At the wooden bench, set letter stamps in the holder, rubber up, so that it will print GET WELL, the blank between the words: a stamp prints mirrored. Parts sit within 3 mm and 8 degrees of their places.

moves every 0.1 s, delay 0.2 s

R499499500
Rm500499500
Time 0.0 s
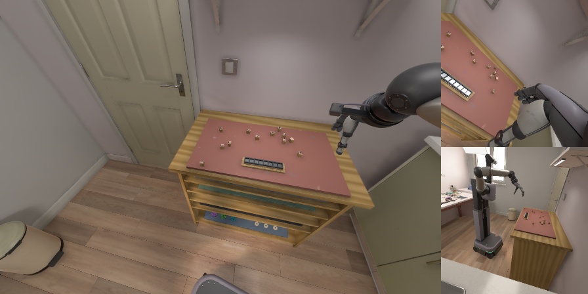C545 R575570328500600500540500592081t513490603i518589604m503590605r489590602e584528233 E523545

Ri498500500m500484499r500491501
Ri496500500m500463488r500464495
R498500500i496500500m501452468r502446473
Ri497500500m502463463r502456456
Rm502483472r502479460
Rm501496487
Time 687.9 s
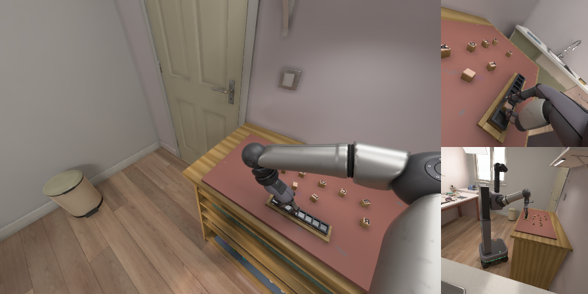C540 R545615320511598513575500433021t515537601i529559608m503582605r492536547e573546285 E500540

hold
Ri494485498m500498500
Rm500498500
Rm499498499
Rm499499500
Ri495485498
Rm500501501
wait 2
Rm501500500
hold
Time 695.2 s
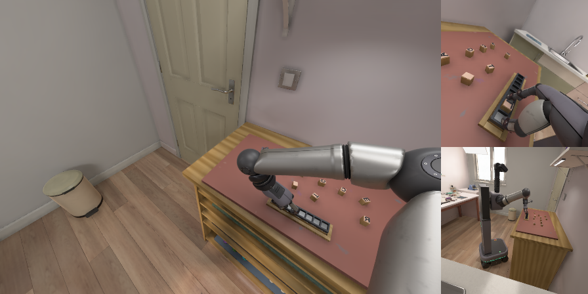C540 R545615320519596523575501434046t512518604i527567609m505586604r492536547e571544285 E500540

Rt500505500i494508498m500495500
Rt500507500i496507498m502503499
Rt501508500i497508498m503507499
Rt501507500m502507499
Rm502505499
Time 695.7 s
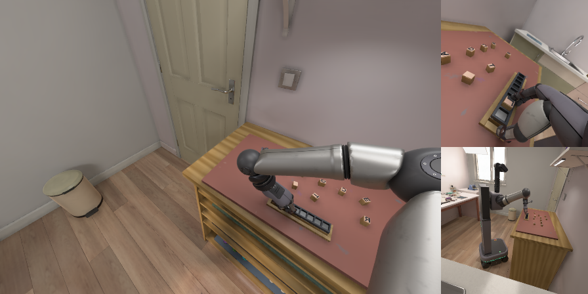C540 R545616320518596523575501434053t511510604i519577607m502575606r492536547e572545285 E500540

Ri500507497
Ri500507497
Ri501507497m501499501
hold
Rm500497501
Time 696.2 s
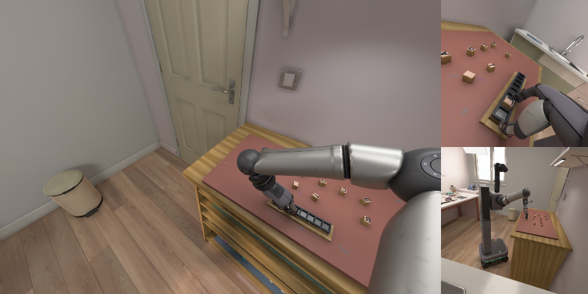C540 R545616320518596523575501434052t512517604i517580607m503583604r492536547e572545285 E500540

Ri501506498
hold
Ri501506498
Rm500500499
Ri501505498
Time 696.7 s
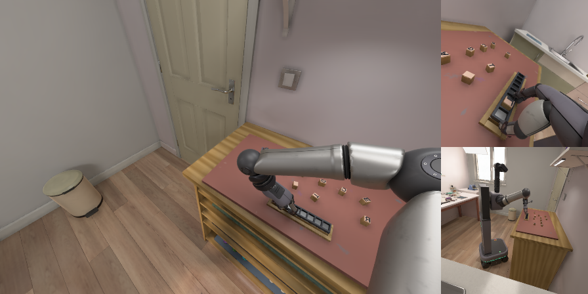C540 R545616320518596523575501434053t512517604i519584606m503580606r492536547e572545285 E500540

Rm501501500
Rt500501500i501505498
hold
Ri500505498
Rt500501500i500505498
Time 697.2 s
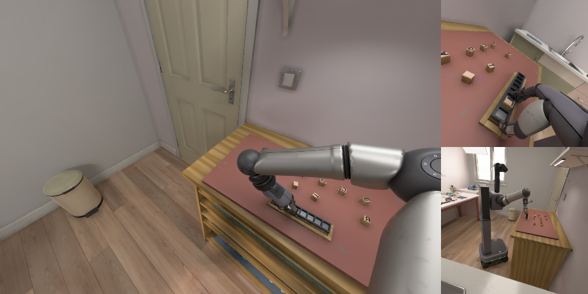C540 R545616320518596523575501434055t512517604i520587605m503581605r492536547e572545285 E500540

R500498500t500502500m500499500
R500496500t501503501
R502495499t501504500
R506496499499500501500
R509498499498500501500t500502500e504496494
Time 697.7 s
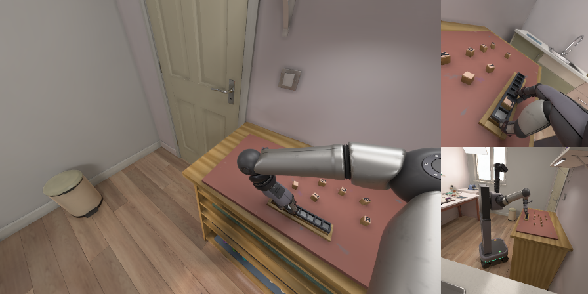C540 R545616320518596523575501434054t512519604i520591603m503581605r492536547e572544285 E500540

R510500499497500501500e503494493
R507501498498500501500e501495495
R503502499m500501500
R501503499
R500504500
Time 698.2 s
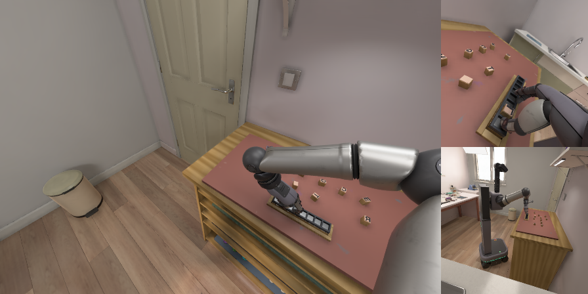C540 R548614319517596520575500434051t513522605i520592603m503580605r492536547e573543283 E500540

hold
Rm500500501
Rm500500502
Rm499499503
hold
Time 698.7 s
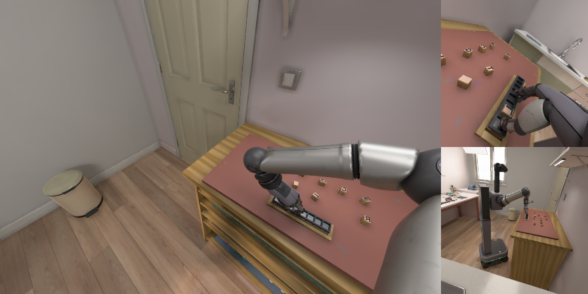C540 R549615319517597519575500434052t512522605i520592603m504581605r492536547e573543283 E500540

Rm498498502
hold
hold
hold
hold
hold
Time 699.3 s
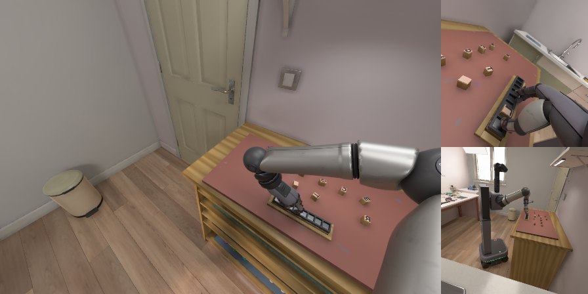C540 R549615319518597519575499434052t512522605i520592603m503581606r492536547e573542283 E500540

hold
hold
hold
Rm498498501
hold
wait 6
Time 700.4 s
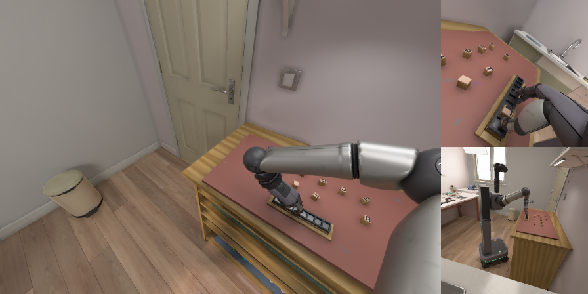C540 R549615319518597519575499434052t512522605i520592603m502581606r492536547e573542283 E500540

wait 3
Rm498498501
Rt499495500i499500500
Rt500508500i499497501
Rt501515499i499483505
Ri501482505
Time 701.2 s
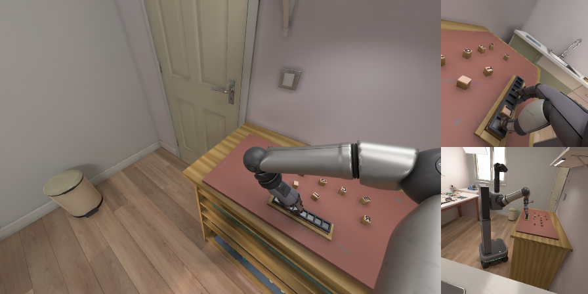C540 R549615319518597519575499434052t512522605i519592603m501581606r492536547e573542283 E500540

Rt502511498i502482503
Rt502515495i500482501
Rt503518494i499482500
Rt503519493i499485499m499496501
Rt503519492
